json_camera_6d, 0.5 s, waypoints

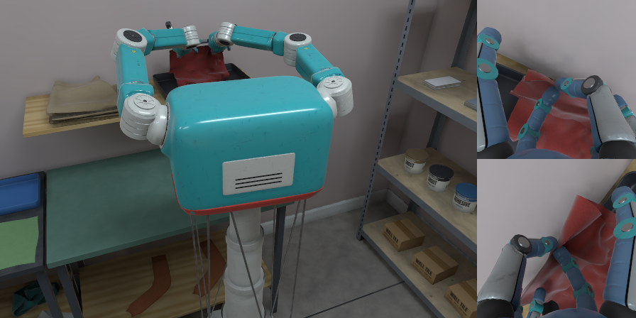R -112 -482 1719, -33 -5 94, -8 100 3, 0, tips 0 -8 121, 75 0 122, 0 4 119, -75 0 122. L -249 -455 1668, -32 -6 95, 8 -100 -3, 0, tips 0 8 121, 75 0 122, 0 -4 119, -75 0 122. Base. Camera 1858, 0 -83 -55
{"right": {"position": [-0.112, -0.482, 1.719], "rotation": [0.942, 0.068, 0.330, -0.082, 0.996, 0.029], "gripper": 0.000, "thumb": [0.000, -0.008, 0.121], "index": [0.075, 0.000, 0.122], "middle": [0.000, 0.004, 0.119], "ring": [-0.075, 0.000, 0.122]}, "left": {"position": [-0.249, -0.455, 1.668], "rotation": [-0.945, -0.060, -0.323, 0.076, -0.997, -0.035], "gripper": 0.000, "thumb": [0.000, 0.008, 0.121], "index": [0.075, 0.000, 0.122], "middle": [0.000, -0.004, 0.119], "ring": [-0.075, 0.000, 0.122]}, "base": [0.000, 0.000, 0.000]}

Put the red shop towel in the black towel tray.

{"right": {"position": [-0.130, -0.465, 1.785], "rotation": [0.928, 0.062, 0.366, -0.127, 0.979, 0.157], "gripper": 0.000, "thumb": [0.000, 0.004, 0.113], "index": [0.076, 0.000, 0.121], "middle": [0.000, -0.010, 0.109], "ring": [-0.075, 0.000, 0.122]}, "left": {"position": [-0.268, -0.438, 1.734], "rotation": [-0.932, -0.055, -0.358, 0.121, -0.979, -0.163], "gripper": 0.000, "thumb": [0.000, -0.005, 0.113], "index": [0.075, 0.000, 0.122], "middle": [0.000, 0.010, 0.109], "ring": [-0.075, 0.000, 0.122]}, "base": [0.000, 0.000, 0.000]}
